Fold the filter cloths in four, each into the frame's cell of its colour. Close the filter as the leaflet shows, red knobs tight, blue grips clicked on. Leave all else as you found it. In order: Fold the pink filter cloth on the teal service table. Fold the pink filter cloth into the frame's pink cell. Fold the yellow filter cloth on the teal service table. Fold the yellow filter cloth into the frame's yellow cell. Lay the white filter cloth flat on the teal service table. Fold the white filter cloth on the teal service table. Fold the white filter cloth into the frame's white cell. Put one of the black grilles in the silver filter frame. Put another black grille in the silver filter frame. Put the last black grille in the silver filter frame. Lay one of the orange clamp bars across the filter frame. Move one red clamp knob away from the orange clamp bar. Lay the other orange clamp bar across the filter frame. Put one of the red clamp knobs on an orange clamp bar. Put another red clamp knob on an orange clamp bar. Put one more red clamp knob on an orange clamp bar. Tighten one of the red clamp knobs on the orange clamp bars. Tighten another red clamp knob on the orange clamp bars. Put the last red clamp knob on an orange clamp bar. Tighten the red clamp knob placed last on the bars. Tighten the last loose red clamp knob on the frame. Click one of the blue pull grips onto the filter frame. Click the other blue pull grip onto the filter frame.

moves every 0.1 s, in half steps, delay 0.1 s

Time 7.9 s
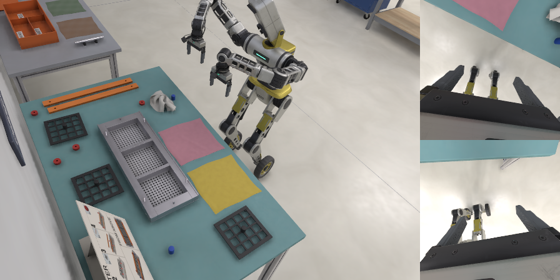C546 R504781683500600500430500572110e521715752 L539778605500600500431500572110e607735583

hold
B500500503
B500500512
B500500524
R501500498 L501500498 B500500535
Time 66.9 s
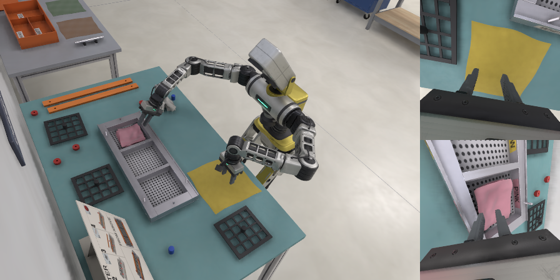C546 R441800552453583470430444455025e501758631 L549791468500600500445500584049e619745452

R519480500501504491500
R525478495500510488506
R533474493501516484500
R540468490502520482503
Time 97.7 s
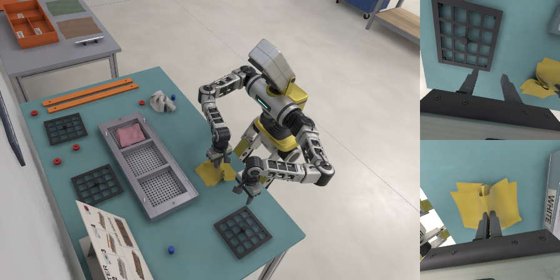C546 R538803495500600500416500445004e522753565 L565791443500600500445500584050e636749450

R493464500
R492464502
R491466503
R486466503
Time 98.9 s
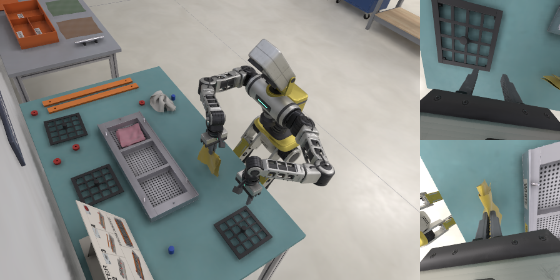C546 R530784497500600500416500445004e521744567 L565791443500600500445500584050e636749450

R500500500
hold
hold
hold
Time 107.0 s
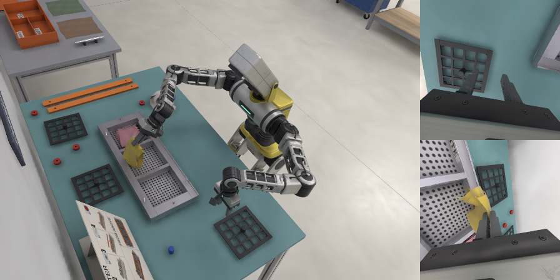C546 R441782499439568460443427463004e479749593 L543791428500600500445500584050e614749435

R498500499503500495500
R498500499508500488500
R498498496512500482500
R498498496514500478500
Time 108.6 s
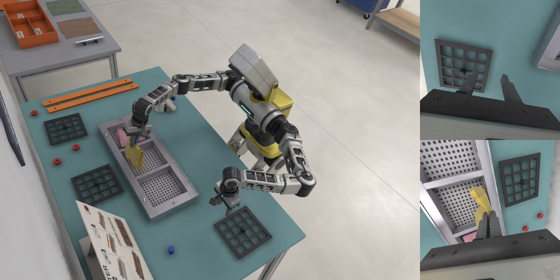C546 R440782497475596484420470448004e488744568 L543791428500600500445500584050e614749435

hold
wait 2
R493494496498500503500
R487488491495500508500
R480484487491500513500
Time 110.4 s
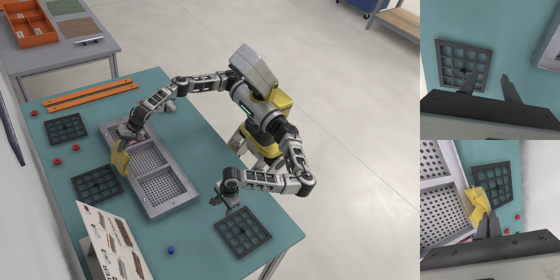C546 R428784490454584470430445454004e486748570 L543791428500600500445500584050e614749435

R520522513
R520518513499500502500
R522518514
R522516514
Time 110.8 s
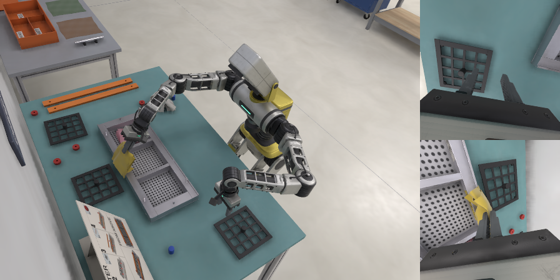C546 R432789493453583470430444455004e483749577 L543791428500600500445500584050e614749435

R522514514499500502500
R524514515
R524514515
R522514514499500502500
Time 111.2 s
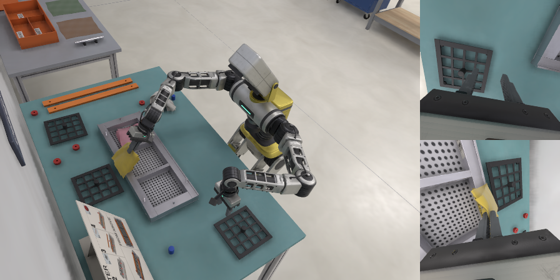C546 R438792496453582469431443455004e481751583 L543791428500600500445500584050e614749435

R519516515
R520518513499500502500
R520520513
R518520512499500502500
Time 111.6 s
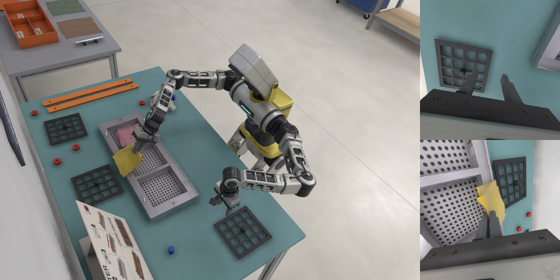C546 R442795499451582468432442455004e480752588 L543791428500600500445500584050e614749435

R517520514
R518520512499500502500
R518520512499500502500
R518522512499500502500e497504515
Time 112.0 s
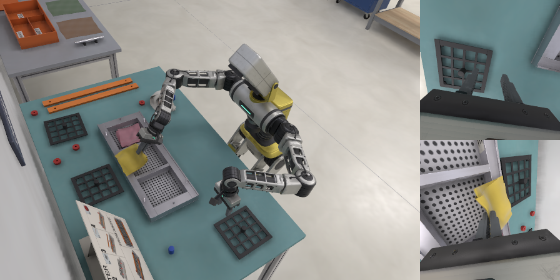C546 R446800502450581468433441456004e479754591 L543791428500600500445500584050e614749435

R517522514499500502500e497504515
R518520512499500502500e498504518
R518520512499500502500
R518518512499500502500
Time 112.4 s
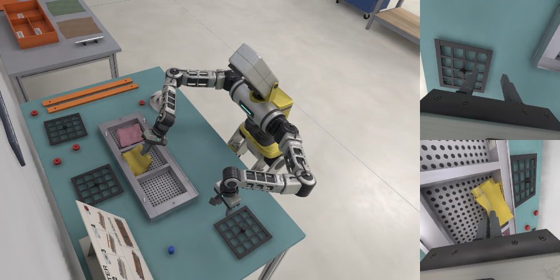C546 R450804504449580467433439457004e478755595 L543791428500600500445500584050e614749435

R518518512499500502500
R518520512499500502500
R518520512499500502500
R518520512499500502500
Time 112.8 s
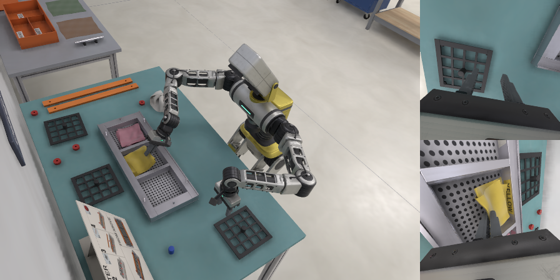C546 R454809507448579466434438457004e478757597 L543791428500600500445500583050e614749435

R518520512499500502500
R515516510
R510510507
hold
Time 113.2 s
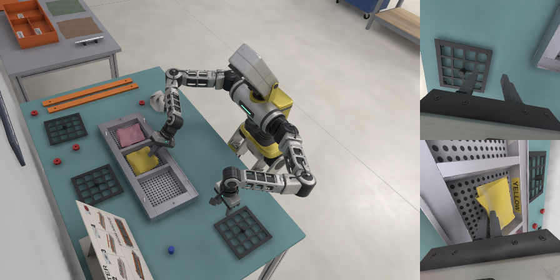C546 R457812509448578466435437457004e478759599 L543791428500600500445500584050e614749435

hold
R500500500
R500500500499500502500
hold
hold
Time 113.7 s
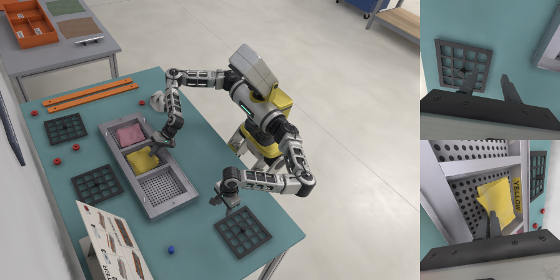C546 R457812509447578466435437458004e478759599 L543791428500600500445500584050e614749435

hold
R503500502501500498500
R507500504502500497510
R505498503501500498506
R502500501500500500506
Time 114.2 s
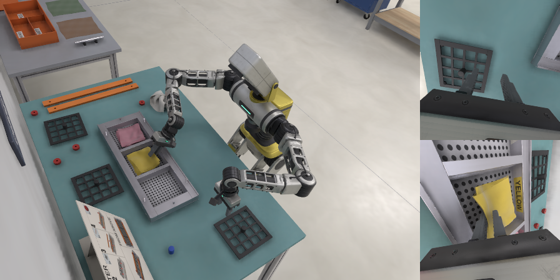C546 R458812510448579466434438457009e478759599 L543791428500600500445500584050e614749435

hold
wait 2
R502498501
R507492504501500498500
R510484507501500498504
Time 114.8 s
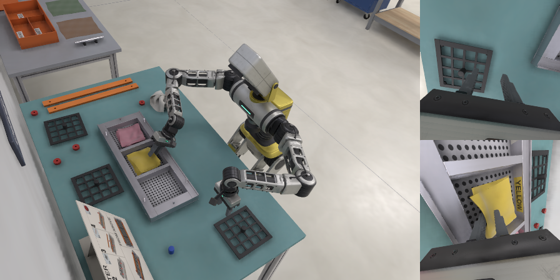C546 R459812510448579466434438457020e478759600 L543791428500600500445500584050e614749435

R512480508501500498500
R513480509501500498500
R512480508502500497500
R511480509502500497500
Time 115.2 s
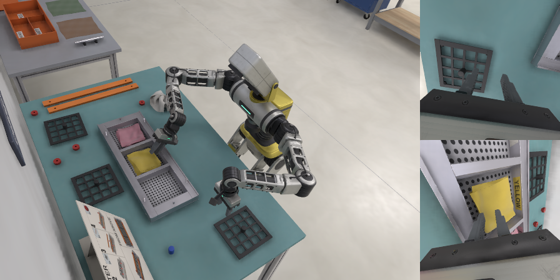C546 R461808512450580467433440456024e478756601 L543791428500600500445500584050e614749435

R512480508502500497500
R512480508503500495503
R510480507503500495500
R510480507502500497500
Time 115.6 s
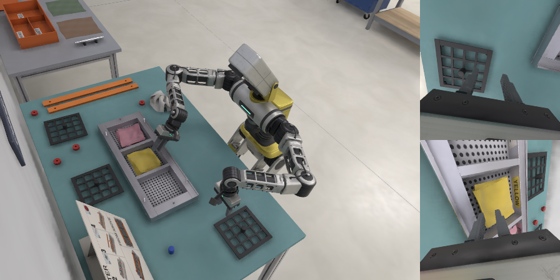C546 R464803513452582469431443455027e478754602 L543791428500600500445500584050e614749435

R510480507502500497500
R510482507503500495500e502480501
R507488504e502482497
Re500498500
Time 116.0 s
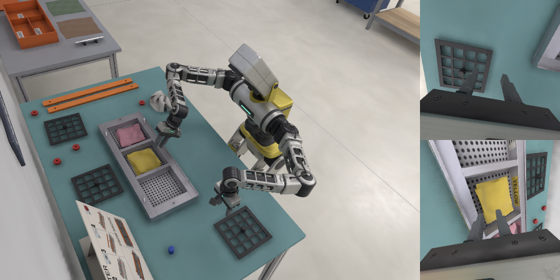C546 R466799515455584470430446454027e478751602 L543791428500600500445500584050e614749435

hold
hold
R499490513500506496500
R497478527499514490504
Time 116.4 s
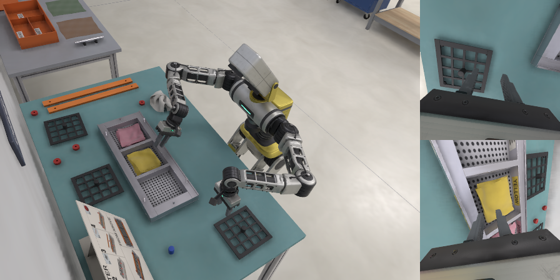C546 R466799515455584470429446454027e478751603 L543791428500600500445500584050e614749435

R497466538498522484500
R496462547500526481503
R494462553500526478500
R495464556500526478503
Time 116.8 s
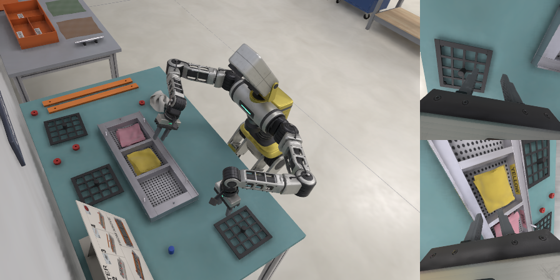C546 R465791524461589477417455468034e479748609 L543791428500600500445500584050e614749435

R496470557500528478500
R496474557500528478503
R495480559500528478500e509488537
R494488561501528479500
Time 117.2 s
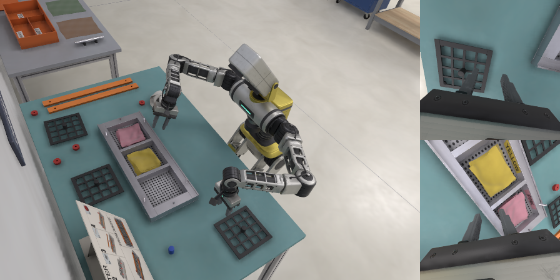C546 R464785537472594483406470486040e480746618 L543791428500600500445500583050e614749435

R493494562501528484500
R492498564500530488505
R491500566501532491500
R490502567501534491500
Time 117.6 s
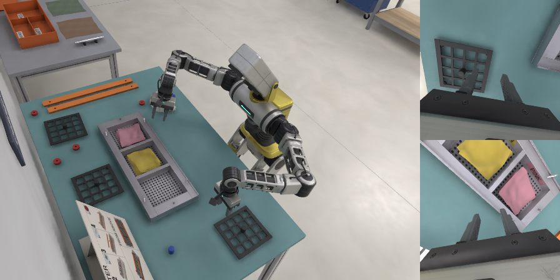C546 R463784550480597488402480508045e483747628 L543791428500600500445500584050e614749435

R491502570501534491500
R492502571501532491505
R492502571501532491500
R489502572501534491500
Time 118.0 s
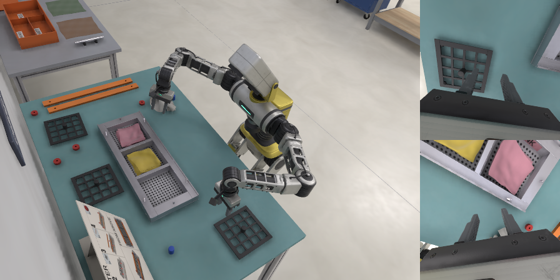C546 R461784566484598493406487532050e487749638 L543791428500600500445500584050e614749435

R488502573501534491500
R489502576501532491505
R490502579501532491500
R491504580501534491500
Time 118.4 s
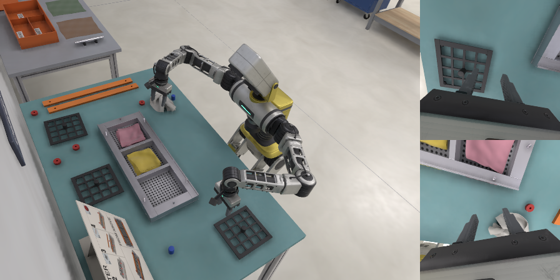C546 R458785582489599497416493554055e493752648 L543791428500600500445500584050e614749435

R490504582501534491500
R487504582501532491504
R487506582501532491500
R488506581501532491500
